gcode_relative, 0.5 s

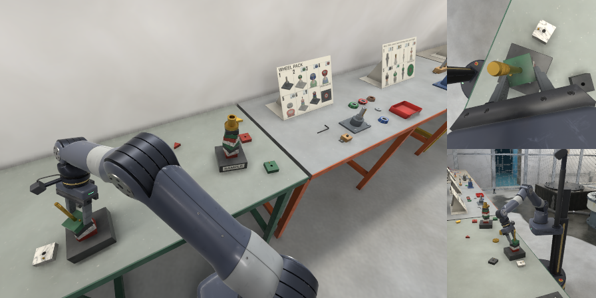R 411 499 122, -36 27 -89, 59 81 0, 54. Base. Camera 20 135 705, 69 -18 -70, -25 -97 0

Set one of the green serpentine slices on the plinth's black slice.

G91 G1 X-0.5 Y-0.4 Z-0.7 A0.1 B-0.5 C0.0 S70.0
